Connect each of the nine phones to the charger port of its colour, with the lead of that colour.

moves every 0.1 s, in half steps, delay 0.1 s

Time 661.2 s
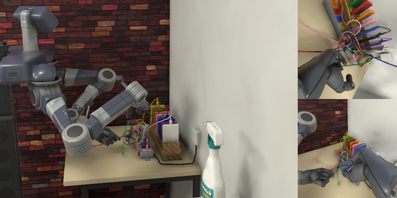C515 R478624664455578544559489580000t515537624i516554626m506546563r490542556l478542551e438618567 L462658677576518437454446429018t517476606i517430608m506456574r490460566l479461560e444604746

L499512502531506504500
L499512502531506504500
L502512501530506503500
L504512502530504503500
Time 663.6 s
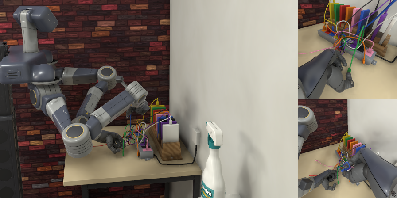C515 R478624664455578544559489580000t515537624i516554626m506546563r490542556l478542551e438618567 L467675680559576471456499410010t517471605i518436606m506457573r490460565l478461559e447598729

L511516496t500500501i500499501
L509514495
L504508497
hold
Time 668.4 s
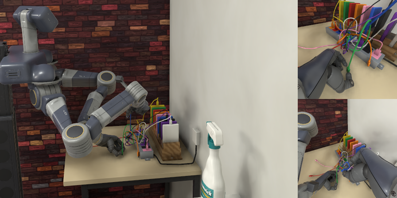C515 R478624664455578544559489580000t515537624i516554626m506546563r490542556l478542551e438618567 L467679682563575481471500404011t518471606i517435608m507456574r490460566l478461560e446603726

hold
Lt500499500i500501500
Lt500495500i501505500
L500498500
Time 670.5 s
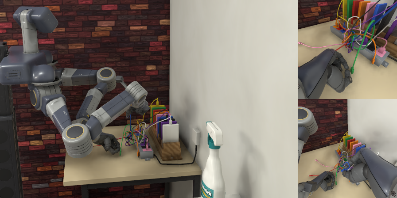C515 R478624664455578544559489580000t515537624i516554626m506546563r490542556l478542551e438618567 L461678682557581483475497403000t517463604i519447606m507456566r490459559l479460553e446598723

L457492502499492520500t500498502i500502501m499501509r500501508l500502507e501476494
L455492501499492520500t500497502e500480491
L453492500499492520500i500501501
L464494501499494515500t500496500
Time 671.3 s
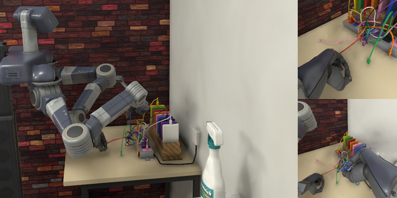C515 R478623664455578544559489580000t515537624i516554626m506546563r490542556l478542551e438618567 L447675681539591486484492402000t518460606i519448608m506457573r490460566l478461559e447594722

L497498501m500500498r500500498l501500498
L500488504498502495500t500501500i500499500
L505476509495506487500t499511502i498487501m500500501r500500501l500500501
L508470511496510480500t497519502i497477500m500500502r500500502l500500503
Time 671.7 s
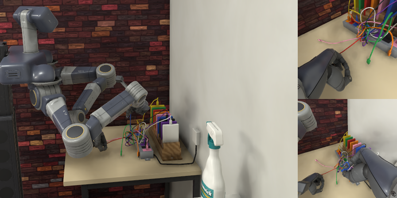C515 R478624664455578544559489580000t515537624i516554626m506546563r490542556l478542551e438618567 L447674682541590486484492402000t518460606i519449608m506457570r490460562l479461556e447593722

L509468513495510478500t497520501i497477500m500500503
L509466513493510477500t498514500r500500502l500500502
L509464513494512475500t500506499m500500502r500500502
L509466513495512473500
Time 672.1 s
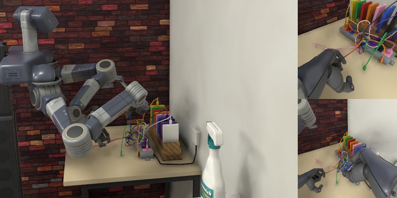C515 R478623664455578544559489580000t515537624i516554626m506546563r490542556l478542551e438618567 L450667684553582479475491404025t515481608i516424608m506457573r490460565l479461559e447588724

L507470512493512472500t501501499
L508474511492512474500
L508476511494512475500
L507478512495512473500
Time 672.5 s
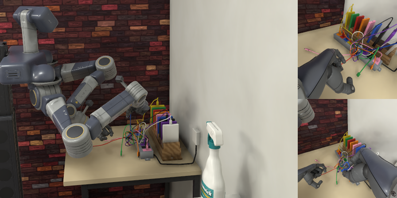C515 R478624664455578544559489580000t515537624i516554626m506546563r490542556l478542551e438618567 L453660686565569469464492407028t516483607i516423608m506457574r491460566l479461559e446584725

L506482510493512472500
L505486509494510475500
L505488509493510477500
L505488509494510480500
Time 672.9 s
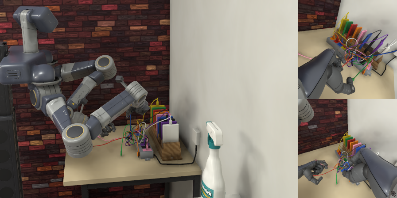C515 R478624664455578544559489580000t515537624i516554626m506546563r490542556l478542551e438618567 L455656687574554461455496411029t516483607i516423608m506457574r491460566l479461559e446584723

L503490508496508480500
L500492504496506485500
hold
hold
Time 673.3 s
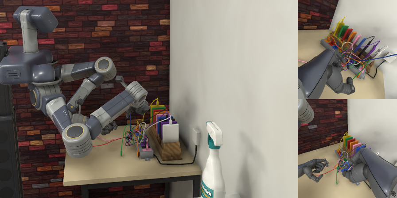C515 R478624664455578544559489580000t515537624i516554626m506546563r490542556l478542551e438618567 L457653688578542454449500414029t516483607i516423608m506457574r491460566l479461559e446585721

hold
Lt501501502i500498503m500500502
Lt502506510i501491512m499498516
Lt502515516i503481516m498485537
Lt499524514i504476512m499454547
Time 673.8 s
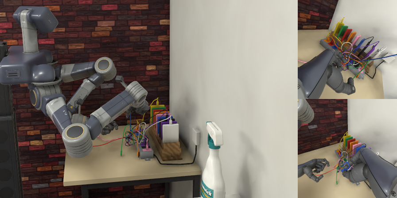C515 R478624664455578544559489580000t515537624i516554626m506546563r490542556l478542551e438618567 L457653688578542454449500414035t517487613i516416616m506457584r491460566l479461559e446585721

Lt499521507i506483504m501441534
Lt499513501i506492500
Lt499506499m501476501
hold
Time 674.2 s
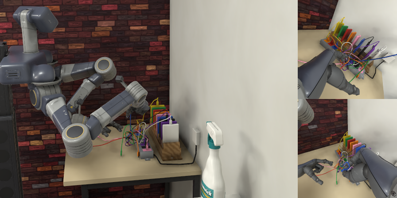C515 R478624664455578544559489580000t515537624i516554626m506546563r490542556l478542551e438618567 L457653688578542454449500414096t516510624i523397625m506399626r491460566l479461559e446585721

hold
L505502498t499487501i500507500m500509499
L512506494t500483501i500511500m500511499
L514508493t500485501i500511500m500512500
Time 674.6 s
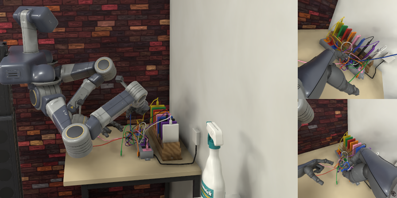C515 R478623664455578544559489580000t515537624i516554626m506546563r490542556l478542551e438618567 L458654688578542454449500414090t515505624i524401626m506399625r491460566l479461559e446585721

L512508493t500488500i500510500m500513501
L512506493t500486500i500512500m500513500
L512506493t500486500i500512500m500512500
L512506493t500488500i500511500m500512500
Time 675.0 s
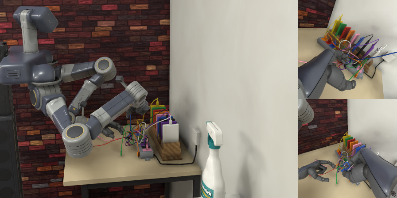C515 R478624664455578544559489580000t515537624i516554626m506546563r490542556l478542551e438618567 L461656686578542454449500414057t515487624i524416626m506415625r491460566l479461559e446585721

L510506494t500497500i500511500m500512500
L512508493t500496499i500503499m500503499r500500499
L512508493t499500500i500503500m500502500r499500500
L512506493t500498500i500502500m500502500
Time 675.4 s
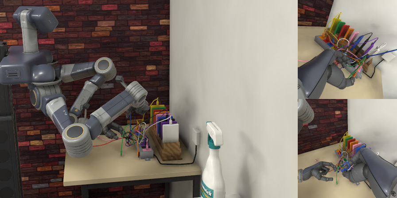C515 R478624664455578544559489580000t515537624i516554626m506546563r490542556l478542551e438618567 L464657684578541454449500414039t515479624i524426625m506426625r490460566l479461559e446585720

L512506493t501489498i499508499m500508499r500500498l500500498
L512508493t500498500i500501500m500501500r500500501l501500500
L510506494t501488498i499506499m500505499r500500499l500500499
L504504495t499505501i500498501m500498501r500500501l500500501
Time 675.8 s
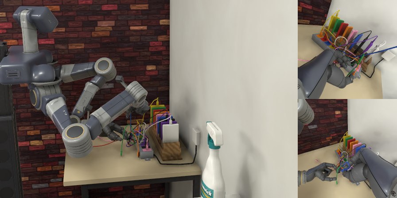C515 R478624664455578544559489580000t515537624i516554626m506546563r490542556l478542551e438618567 L468659682578541454449500414029t516474624i523430625m506430625r490460565l479461559e446586720

L500500500
hold
hold
hold
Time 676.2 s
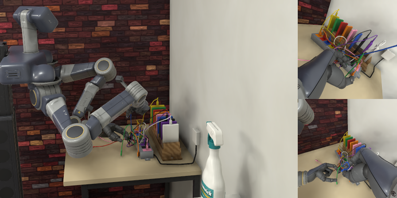C515 R478624664455578544559489580000t515537624i516554626m506546563r490542556l478542551e438618567 L468659682578542454449500414033t515477624i523430626m506429625r490460566l478461559e446586720

hold
L500500500t500495500i500506500m500505500
hold
L500500500t500495500i500506500m500505500
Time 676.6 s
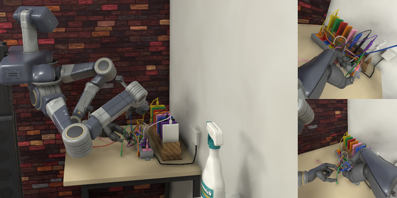C515 R478624664455578544559489580000t515537624i516554626m506546563r490542556l478542551e438618567 L468659682578542454449500414029t515476624i523432626m506431625r490460566l478461559e446586720

Lt500496500i500506500m500505500
L497500501t500496500i500506500m500505500
Lt500496500i500506500m500505500
Lt500496500i500506500m500505500
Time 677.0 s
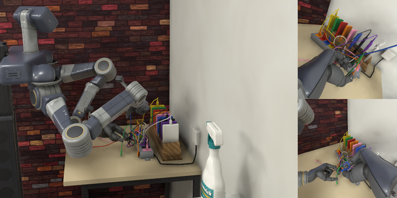C515 R478624664455578544559489580000t515537624i516554626m506546563r490542556l478542551e438618567 L469660682578542454449500414017t515470624i523440626m506437626r490460566l478461559e446586720

Lt500496500i500506500m500505500
Lt500496500i500507500m500505500
Lt500496500i500507499m500506499
Lt500496500i500507499m500506500
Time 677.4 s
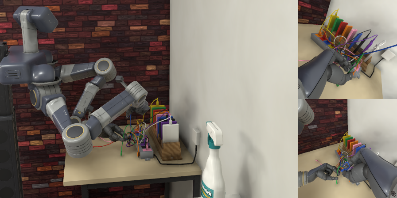C515 R478624664455578544559489580000t515537624i516554626m506546563r490542556l478542551e438618567 L469660682578542454449500414006t515466624i524447626m506443626r490460566l478461559e446586720

Lt500496500i500505499m500505500
Lt500495500i500503499m500505500
Lt500494500m500505500
L488498501502496505500t500493499m500505499
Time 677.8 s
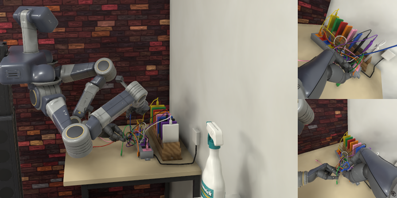C515 R478624664455578544559489580000t515537624i516554626m506546563r490542556l478542551e438618567 L468660682578542454449500414000t515463625i524453625m506449626r490460566l478461559e446586720

L478494500503494512500i499502499m500503498
L470492497501494516500t501486495i498505498m500507496r500499498l500500498
L470494497503494517500t502480493i497508497m499509495r500500497l501500497
L470494499503492517500t502479492m499510495
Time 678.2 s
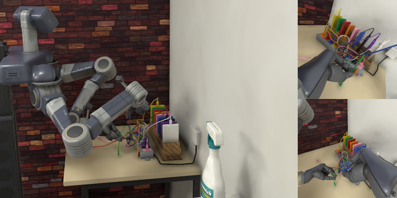C515 R478624664455578544559489580000t515537624i516554626m506546563r490542556l478542551e438618567 L464659681576550458453496412000t515462625i523453624m507451626r490460565l478461558e446585720

L470494499502492519500r500500497l501499497e498490504
L468496498504492520500r500500497e499490502
L468496498504492520500i498509496l500500498e499492502
L470498499503492521500r500500497l500500498
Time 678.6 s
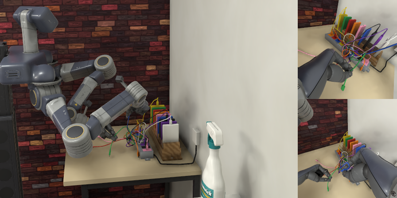C515 R478624664455578544559489580000t515537624i516554626m506546563r490542556l478542551e438618567 L457659681570561464459493409000t515461625i523453625m507452625r490460561l479460555e446583721

L471500500503492521500l500500498
L474500499503490521500i496507497r500499497l500499498
L478500500503490521500l500499498e498484504
L479502501503492521500e494474495
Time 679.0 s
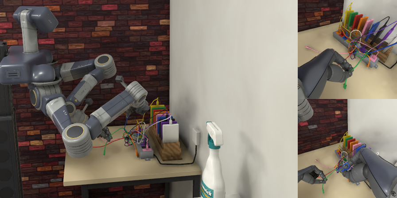C515 R478624664455578544559489580000t515537624i516554626m506546563r490542556l478542551e438618567 L451659681561573470467489406000t515460625i524454624m508452625r490459558l479460553e446582722

L478504500504492520500m498507496r499499499l500499499e498482499
L480504499504492520500e501496507
L482506500504492520500r500499499e502502510
L484506501502492519500r500499499
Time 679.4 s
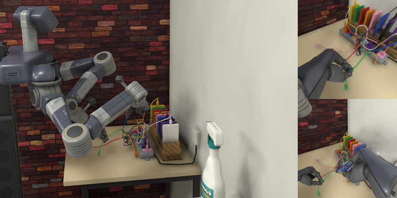C515 R478624664455578544559489580000t515537624i516554626m506546563r490542556l478542551e438618567 L447660681551582476475487404000t514460625i524454624m507452625r490458557l478458551e445579722

L486506502502492519500r500498499
L488506503503492517500
L488506503502494514500
L490502502
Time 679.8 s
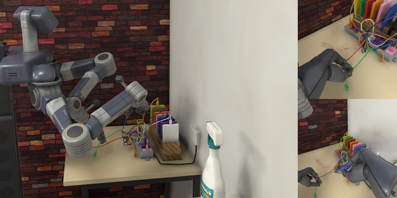C515 R478624664455578544559489580000t515537624i516554626m506546563r490542556l478542551e438618567 L444662682541589480483486402000t514460625i524454624m507452625r490457556l478458551e446580724

L496500500501500503500
hold
L497500501
hold
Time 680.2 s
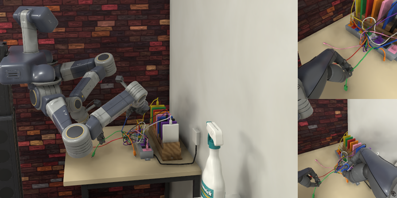C515 R478624664455578544559489580000t515537624i516554626m506546563r490542556l478542551e438618567 L443662681539590481483486402000t514460625i524454624m507452625r490457556l478458551e446581724

hold
hold
L496500503
hold
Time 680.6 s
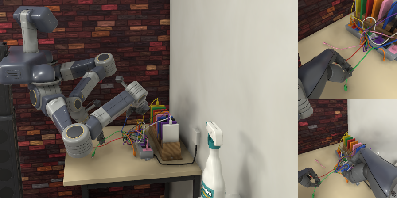C515 R478624664455578544559489580000t515537624i516554626m506546563r490542556l478542551e438618567 L443663682539590481483486402000t514460625i524454624m507452625r490457556l478458551e446581724

hold
hold
hold
L496508503499496506500
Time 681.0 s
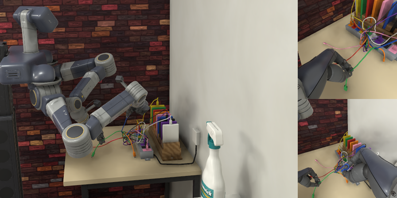C515 R478624664455578544559489580000t515537624i516554626m506546563r490542556l478542551e438618567 L443663682539590481483486402000t514460625i524454624m507452625r490457556l478458551e446581724

L496518505501494512500
L497522507504494515500
L496524509503494517500
L494526508501494516500
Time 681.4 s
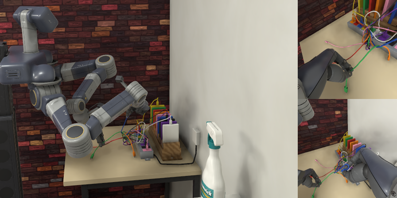C515 R478624664455578544559489580000t515537624i516554626m506546563r490542556l478542551e438618567 L443667683531594484489487402000t514460625i524454624m507452625r490457556l478458551e446583726

L494528508502494514500
L496528509503494512500e501514503
L494526508501494512500
L494522508502496510500
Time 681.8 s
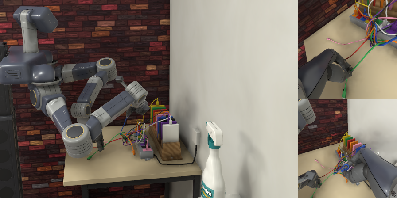C515 R478624664455578544559489580000t515537624i516554626m506546563r490542556l478542551e438618567 L442673684522597486495487401000t514460625i524454624m507452625r490457556l478458551e447587728

L494520508501498507500
L496512505500498504500
hold
L497500501
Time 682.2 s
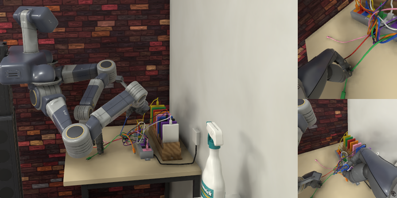C515 R478624664455578544559489580000t514538624i516554626m506546563r490542556l478542551e438618567 L441676686517598487497488401000t514460625i524454624m507452625r490457556l478458551e447590729

hold
hold
Lt502489495i499501499m499501498r500501502l500501501
Lt501504499i501486502m500487500r500504504l501501504
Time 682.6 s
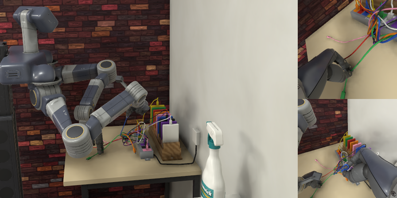C515 R478624664455578544559489580000t514538624i516554626m506546563r490542556l478542551e438618567 L441676686517598487497488401000t514460625i524454624m507452625r490457556l478458551e447590729

Lt501516500i501477502m500477501r500502508l500501505
Lt501520501i500477500m500476501r500501505l500501504
Lt500517501i499483499r500500503
Lt500507500i499493499m500495500r500500502l500500502
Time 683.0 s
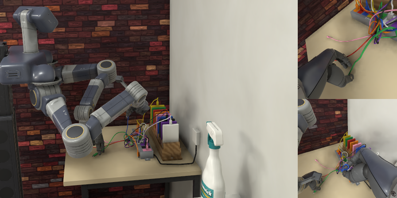C515 R478623664455578544559489580000t514537624i516554626m506546563r490542556l478542551e438618567 L441677686517598487497488401029t515475625i524432626m507430625r490459563l478460556e447590729

Li500497500m500498500r500500502
Lr500500502
Lr500500502l501500501
hold
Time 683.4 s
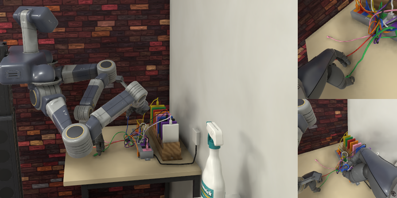C515 R478623664455578544559489580000t514537624i516554626m506546563r490542556l478542551e438618567 L441676686517598487497488401037t515479624i524428625m507427625r490460565l478460558e447590729

hold
Ll500501501
L497496501
L497492501m499500501
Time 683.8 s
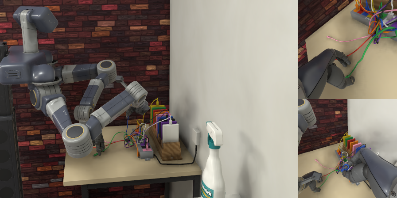C515 R478623664455578544559489580000t514537624i516554626m506546563r490542556l478542551e438618567 L441676686517598487497488401037t515479624i524428625m507427625r490460566l478460559e447590729

L499480502m500501500
L499466502
L505450503
L512438503e495458515
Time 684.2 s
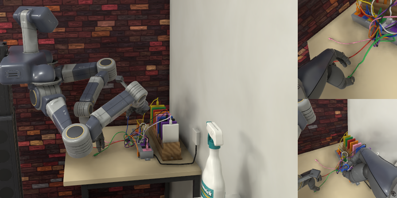C515 R478623664455578544559489580000t514537624i516554626m506546563r490542556l478542551e438618567 L441671686517598487497488401037t515479624i524428625m506428625r490460566l478461559e447588730

L513436504
L513442504
L508464502
hold
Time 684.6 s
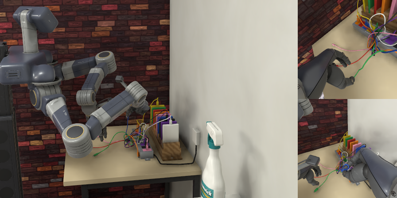C515 R478623664455578544559489580000t514537624i516554626m506546563r490542556l478542551e438618567 L444658686517598487497488401037t515479624i524428625m507428625r490460566l478461559e445580734

L499498502
hold
hold
hold
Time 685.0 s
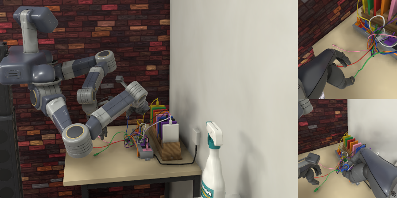C515 R478623664455578544559489580000t514537624i516554626m506546563r490542556l478542551e438618567 L445658686517598487497488401037t515479624i524428625m507428625r490460566l478461559e445579734

hold
L497500501
hold
hold
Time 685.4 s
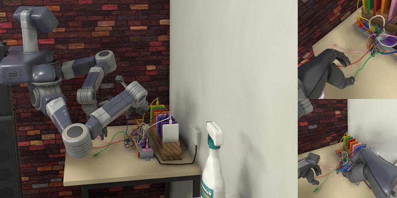C515 R478623664455578544559489580000t514537624i516554626m506546563r490542556l478542551e438618567 L445658686517598487497488401037t515479624i524428625m507428625r490460566l478461559e445579734

hold
hold
hold
Lt500502501i500497501m500502499
Lt500511502i498487502m499515490
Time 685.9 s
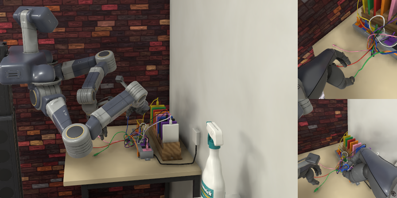C515 R478623664455578544559489580000t514537624i516554626m506546563r490542556l478542551e438618567 L445658686517598487497488401037t515479624i524427625m507428625r490460566l478461559e445579734

Lt499522501i495475501m499524474
Lt500528498i493472498m499525459
Lt500523497i493480496m502514462
Li496491497m501504477
